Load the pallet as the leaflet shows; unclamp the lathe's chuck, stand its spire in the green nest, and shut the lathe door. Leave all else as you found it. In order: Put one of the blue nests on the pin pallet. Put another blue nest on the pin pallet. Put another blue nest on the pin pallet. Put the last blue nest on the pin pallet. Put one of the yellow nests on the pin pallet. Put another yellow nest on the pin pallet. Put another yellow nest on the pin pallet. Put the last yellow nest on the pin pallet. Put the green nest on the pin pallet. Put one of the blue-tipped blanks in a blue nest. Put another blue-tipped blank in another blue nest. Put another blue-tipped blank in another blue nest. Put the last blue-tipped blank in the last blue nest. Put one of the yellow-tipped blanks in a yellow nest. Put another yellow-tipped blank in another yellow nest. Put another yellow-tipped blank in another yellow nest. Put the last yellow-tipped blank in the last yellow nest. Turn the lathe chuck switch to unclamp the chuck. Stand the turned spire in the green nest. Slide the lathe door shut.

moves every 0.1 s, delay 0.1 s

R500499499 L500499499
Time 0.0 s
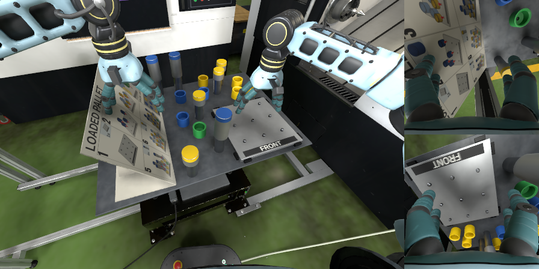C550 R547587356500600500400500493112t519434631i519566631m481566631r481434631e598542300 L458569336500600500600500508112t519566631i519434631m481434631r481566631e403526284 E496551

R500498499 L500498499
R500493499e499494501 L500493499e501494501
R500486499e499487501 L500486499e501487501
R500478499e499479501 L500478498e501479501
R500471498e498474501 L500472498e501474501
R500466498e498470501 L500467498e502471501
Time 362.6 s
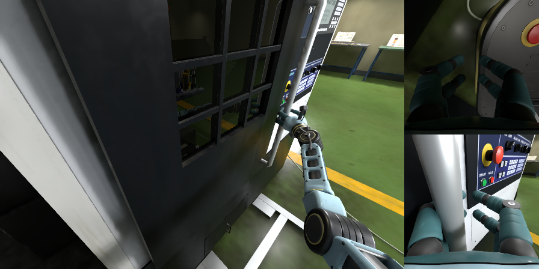C534 R597582420503500600600500497009t519483628i519509627m481509627r481484628e573590293 L444752239500600500600500500022t518519631i519481631m481481631r481519631e433622227 E500534

R494499493t500487502i500516503m500516503r500487502
R493498492t500488502i500515503m500515503r500486502
R493498491t500495501i500510502m500510502r500493501
R494499488i500506502m500506502r500498501
R495499482i500504501m500504501
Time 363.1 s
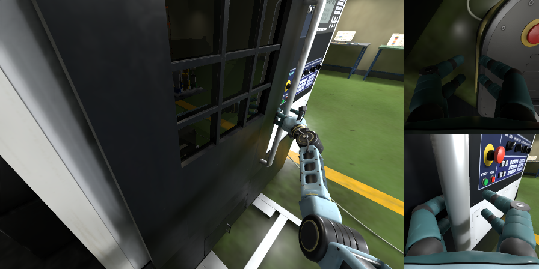C534 R595582418503500600600500497039t519470631i519526630m481526630r481471630e570593291 L443752238500600500600500500022t518519631i519481631m481481631r481519631e433622226 E500534

R497500475
R498499471e485522483
R499499466i500501500
R499499460
R499499452
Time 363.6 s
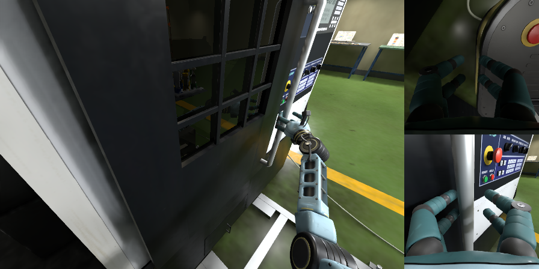C534 R594582407503500600600500497042t519470631i519528631m481529631r481470631e565601285 L443752238500600500600500500022t518519631i519481631m481481631r481519631e433622226 E500534

R498500446e483529466
R498499447
R498499455
R499499468
R500499482
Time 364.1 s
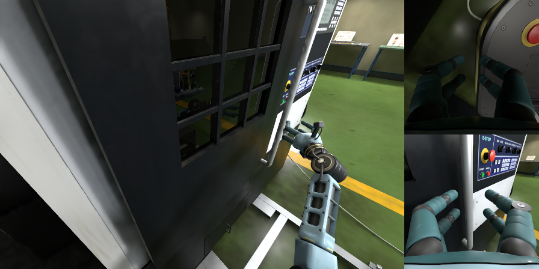C534 R593582388503500600600500497042t519470631i519529631m481529631r481471631e558612272 L443751238500600500600500500022t518519631i519481631m481481631r481519631e433622226 E500534

R500500492500500500500
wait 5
R499499499
R499498499
hold
hold
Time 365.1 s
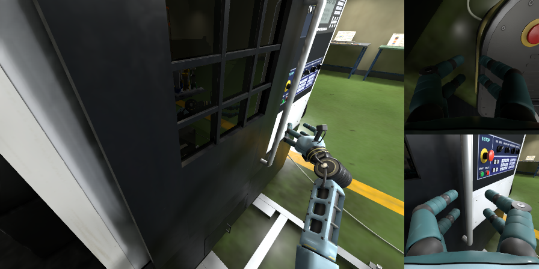C534 R593582385503500600600500497042t519470631i519529631m481529631r481471631e558614269 L443751238500600500600500500022t518519631i519481631m481481631r481519631e433622226 E500534

hold
hold
hold
hold
hold
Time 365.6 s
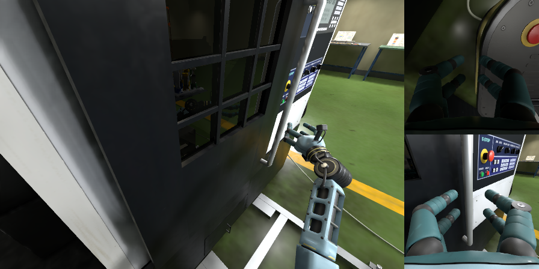C534 R593582385503500600600500497042t519470631i519529631m481529631r481471631e557614269 L443751238500600500600500500022t518519631i519481631m481481631r481519631e433622226 E500534

hold
hold
hold
hold
hold
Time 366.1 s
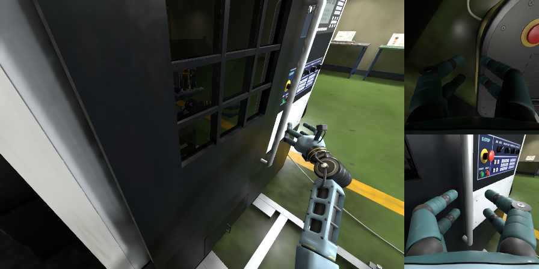C534 R593582385503500600600500497042t519470631i519529631m481529631r481471631e557614269 L443751238500600500600500500022t518519631i519481631m481481631r481519631e433622226 E500534

done
